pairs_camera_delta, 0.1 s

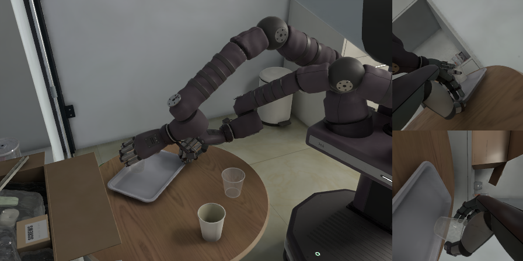R -193 89 1261, -49 29 82, -76 33 -57, 54, tips 16 6 140, 21 74 141, 4 75 140, -13 74 136, -27 73 121. L -34 94 1329, -60 76 27, 75 40 53, 8, tips 15 -29 139, 21 -51 141, 4 -53 140, -12 -50 136, -27 -50 121. Camera 1528, -2 -84 -55

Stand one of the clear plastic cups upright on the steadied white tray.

R: position x=-2 y=+2 z=-3 rotation rx=+4.2 ry=-2.2 rz=-1.4 grip=-3 thumb thumb_x=+0 thumb_y=+1 thumb_z=+0 index index_x=+0 index_y=-2 index_z=+0 middle middle_x=+0 middle_y=-1 middle_z=+0 ring ring_x=+0 ring_y=-1 ring_z=+0 little little_x=+0 little_y=+1 little_z=+0 | L: position x=+1 y=+3 z=+2 rotation rx=+0.2 ry=+0.2 rz=-0.3 grip=-8 thumb thumb_x=+1 thumb_y=-7 thumb_z=-1 index index_x=+0 index_y=+4 index_z=-2 middle middle_x=+0 middle_y=+5 middle_z=-2 ring ring_x=-1 ring_y=+1 ring_z=+0 little little_x=+0 little_y=+0 little_z=+0
